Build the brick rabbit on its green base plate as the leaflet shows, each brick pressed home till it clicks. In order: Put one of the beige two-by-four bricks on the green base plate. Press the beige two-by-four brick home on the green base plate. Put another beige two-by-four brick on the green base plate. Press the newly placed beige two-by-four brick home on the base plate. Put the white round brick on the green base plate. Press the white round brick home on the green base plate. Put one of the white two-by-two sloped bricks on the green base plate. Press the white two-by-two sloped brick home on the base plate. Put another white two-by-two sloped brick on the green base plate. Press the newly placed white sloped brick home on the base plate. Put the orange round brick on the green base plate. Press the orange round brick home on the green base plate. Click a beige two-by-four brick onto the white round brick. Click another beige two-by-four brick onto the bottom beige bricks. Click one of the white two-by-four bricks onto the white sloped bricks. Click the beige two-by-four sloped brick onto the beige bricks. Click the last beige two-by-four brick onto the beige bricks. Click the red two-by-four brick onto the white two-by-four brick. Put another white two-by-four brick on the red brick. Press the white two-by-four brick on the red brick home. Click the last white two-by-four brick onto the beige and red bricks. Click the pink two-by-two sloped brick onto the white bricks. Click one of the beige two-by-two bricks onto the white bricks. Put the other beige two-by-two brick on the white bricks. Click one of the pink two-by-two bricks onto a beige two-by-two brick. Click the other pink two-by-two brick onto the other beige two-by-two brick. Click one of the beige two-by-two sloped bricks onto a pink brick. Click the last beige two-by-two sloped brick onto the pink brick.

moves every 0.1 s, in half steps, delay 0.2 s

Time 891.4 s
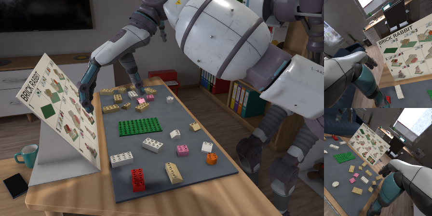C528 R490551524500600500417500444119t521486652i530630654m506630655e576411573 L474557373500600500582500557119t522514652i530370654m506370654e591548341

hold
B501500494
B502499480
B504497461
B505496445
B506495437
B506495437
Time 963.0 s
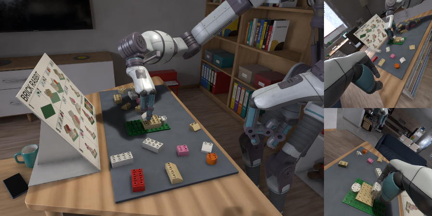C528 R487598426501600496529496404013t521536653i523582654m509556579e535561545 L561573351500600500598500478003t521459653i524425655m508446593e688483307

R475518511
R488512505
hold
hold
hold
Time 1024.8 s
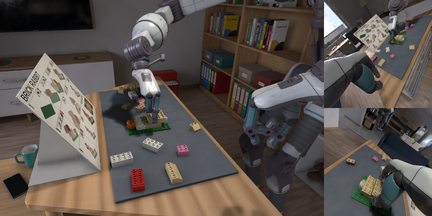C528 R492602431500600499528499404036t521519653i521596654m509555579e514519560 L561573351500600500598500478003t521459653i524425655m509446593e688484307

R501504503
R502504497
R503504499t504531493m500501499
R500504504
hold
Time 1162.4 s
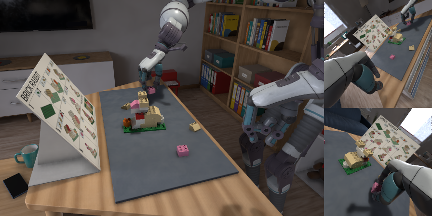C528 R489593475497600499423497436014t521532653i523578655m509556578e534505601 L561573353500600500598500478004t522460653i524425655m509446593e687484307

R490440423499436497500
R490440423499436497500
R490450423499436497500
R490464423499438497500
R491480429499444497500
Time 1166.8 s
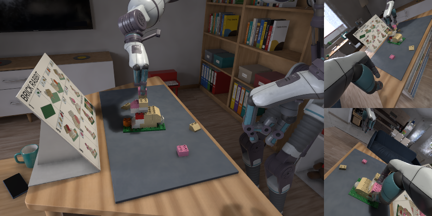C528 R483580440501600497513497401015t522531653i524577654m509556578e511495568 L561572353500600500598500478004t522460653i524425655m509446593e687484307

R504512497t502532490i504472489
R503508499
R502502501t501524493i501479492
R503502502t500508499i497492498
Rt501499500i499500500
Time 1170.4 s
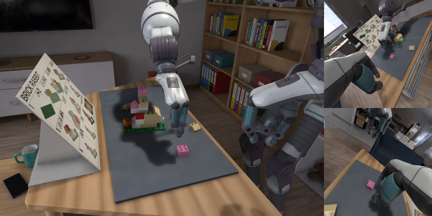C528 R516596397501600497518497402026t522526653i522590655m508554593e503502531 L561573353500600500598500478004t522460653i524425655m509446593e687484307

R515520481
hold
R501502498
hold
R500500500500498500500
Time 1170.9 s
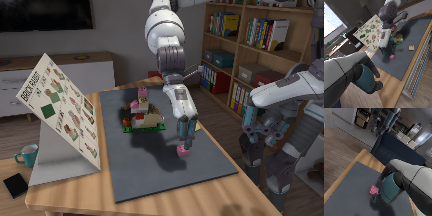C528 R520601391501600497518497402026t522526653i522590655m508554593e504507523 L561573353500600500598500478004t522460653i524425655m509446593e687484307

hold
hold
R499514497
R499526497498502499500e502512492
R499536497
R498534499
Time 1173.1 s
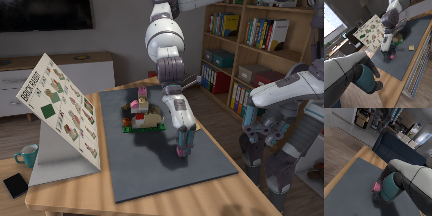C528 R520610391501600496518496402013t521534653i523582655m508554592e505512522 L561573353500600500598500478004t522460653i524425655m509446593e687484307

Rt502521494i503480494m500500496
Rm500500496
Rm500500496
hold
Rm500500496
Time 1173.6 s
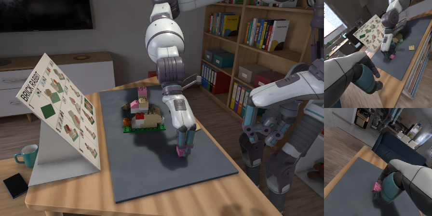C528 R520610391501600496518496402012t521535653i523581655m509554585e505512522 L561573353500600500598500478004t522460653i524425655m509446593e687484307

R500492500
R497478501m500500496
R488464509
R476456523t503521494m500501498
R463448537500502500500e491460541
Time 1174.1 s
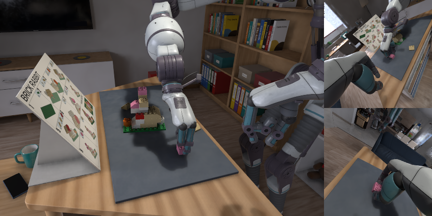C528 R519607391501600496518496402012t521535653i523581655m509555580e505511522 L561573353500600500598500478004t522460653i524425655m509446593e687484307

R454442545e492454551
R448436553
R446432557501502498500
R443430558
R443430558e503462561
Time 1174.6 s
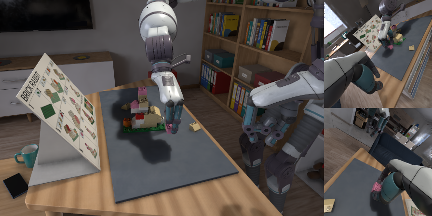C528 R509593401501600496517496402013t521535653i523581655m509555579e503502533 L561573353500600500598500478004t522460653i524425655m509446593e687484307

R443434558502502501500
R441440557
R444458556
R449480551501502498500e510496540
R458500543e509500530
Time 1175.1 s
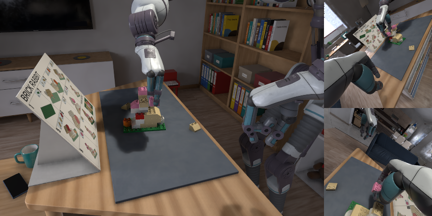C528 R495576416500600496516496401013t521535653i523581655m509555579e504493549 L561573353500600500598500478004t522460653i524425655m509446593e687484307

R468508533
R480510519
R491506509
R497502501
hold
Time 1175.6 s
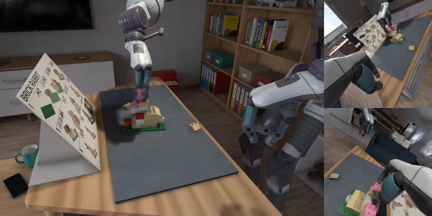C528 R486576425501600496515496401013t521535653i523581655m509555579e507494557 L561573353500600500598500478004t522460653i524425655m509446593e687484307

hold
R499506502500502500500
R496512503500504500500
R496516503
R499514502
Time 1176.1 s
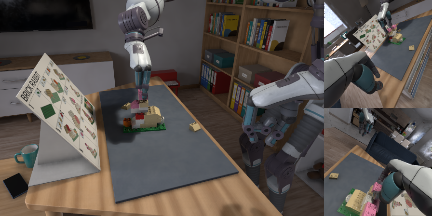C528 R486577425501600496514496401013t521535653i523581655m509555579e507494557 L561573353500600500598500478004t522460653i524425655m509446593e687484307

hold
hold
R504504500500498500500
R509502500
R504502500502502501500
R496500503502504501500
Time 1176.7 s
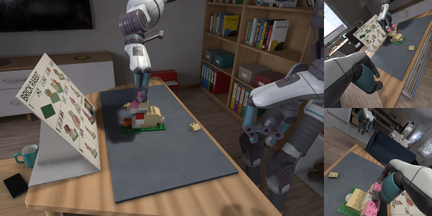C528 R486579425500600496513496401013t521535653i523581655m509555579e507495557 L561573353500600500598500478004t522460653i524425655m509446593e687484307

R497500498500500500500
R500502496500496500500
R504502500500500500500
R504500505500504500500
R499500502500500500500
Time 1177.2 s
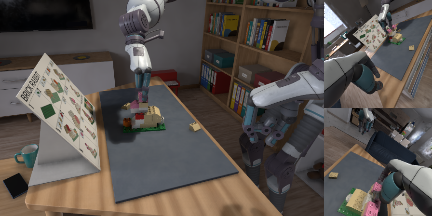C528 R486579425500600497514497401013t521535653i523581655m509555579e507495557 L561573353500600500598500478004t522460653i524425655m509446593e687484307

R495502497500496500500
Re498498492
R500502500500502500500
R501506503
R503510504
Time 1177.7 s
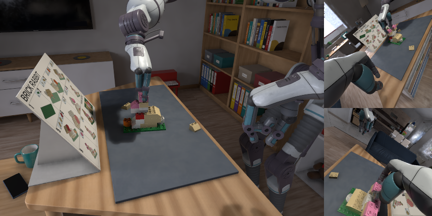C528 R486579425500600497514497401013t522535653i523581655m509555579e507495557 L561573353500600500598500478004t522460653i524425655m509446593e687484307

R500512504
R500514504501500498500
hold
hold
hold
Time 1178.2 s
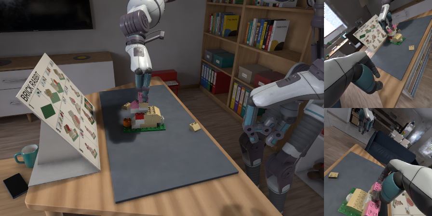C528 R486579425500600496513496401012t521536653i523581655m509555579e507495557 L561573353500600500598500478004t522460653i524425655m509446593e687484307

hold
R499514506t504523493i504475492
R499516506t504527491i505471490
R499516506t504528491
Ri505470489
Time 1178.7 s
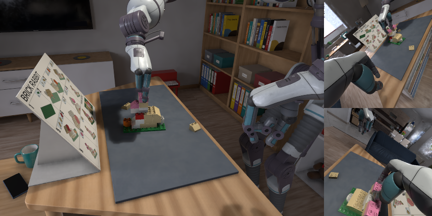C528 R486580425500600496513496401012t521536653i523582655m509555579e507495557 L561573353500600500598500478004t522460653i524425655m509446593e687484307

hold
R502514505
R501508503
R500502500t504521494i504477493
Rt501507498i501492498
Rt500500499i500501500
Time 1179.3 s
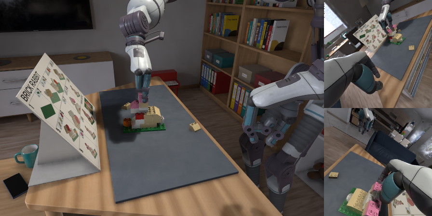C528 R486580425501600496513496401012t521536653i523581655m509555579e507495557 L561573353500600500598500478004t522460653i524425655m509446593e687484307

Rt500499500
hold
Ri500500499
Rt500498500i500502500
Rt500493500i499506500m500499504
Rt500492500i499506500m500500507
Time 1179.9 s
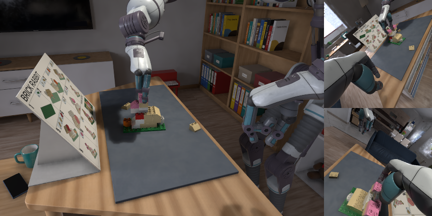C528 R486580425501600497513497401016t521534653i523584654m509555579e507495557 L561573353500600500598500478004t522460653i524425655m509446593e687484307

Rt500495500i499503500m500500507
Rm500500508
Ri500499500m500500507
Rm500499505
Rm500500503
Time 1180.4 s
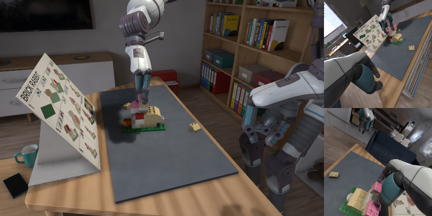C528 R486580425501600497513497401025t521527653i522590655m509555588e507495557 L561573353500600500598500478004t522460653i524425655m509446593e687484307

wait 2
R500484500 L489500512500496500500t500503500i500497500
R501468503 L476500526500490500500t500506500i499493500
R500456516500504500500e502470522 L461498545500486500500t500509500i499490500
R502460538500508500500e508464539 L453500556500482500500t500511500i499489500
R504472566502514501500 L441498570499478502500t500509500i499492500e417568493
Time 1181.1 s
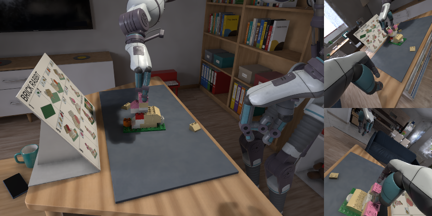C528 R486577425500600497513497401025t521527653i522589655m509554592e507494557 L559573355500600500598500481008t521462653i524422655m509446593e685487306

R505484590502518501500 L431496578499474502500
R508496605501520498500 L426498587499472502500
R508498610501522498500 L424500591497472501500
R508496610501522498500e555486599 L423496590497472501500
R508496610500522500500e560484598 L423496590497470501500
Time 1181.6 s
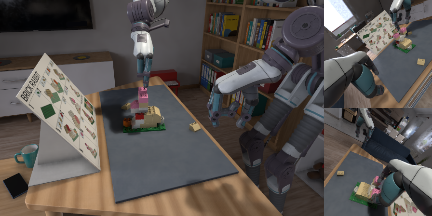C528 R488571442500600498500498400025t521527653i522589655m509554592e513487575 L544572372500600501600500501025t521474653i522411655m509446593e664505305

R508496610500522500500e565488593 L424498588499470502500e354584549
R510500609503522499500e569494591 L424500591497472501500e352576560
R506496609503522499500e573494586 L424498588497472501500e354568570
R508500610501522498500e578496582 L424498591497472501500e357562581
R508504610501522498500e582498580 L425502589498470499500e362556588
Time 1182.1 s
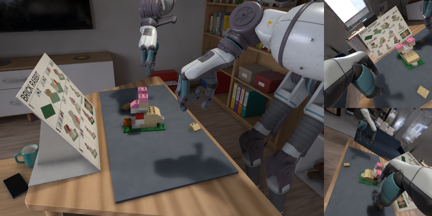C528 R490570470499600498481498402025t521527653i522589655m509554592e529484600 L525572394499600500597501526025t521474653i522411655m509446593e629527315

R508502610503522499500e585496574 L423496590497470501500e367544595
R508506610503522499500 L424500588497472501500e375536602
R509506608501522498500 L424498588497472501500e382528606
R508508610500522500500 L425500589497472501500e389522612
R509508608502522501500 L424500591497472501500e396516616
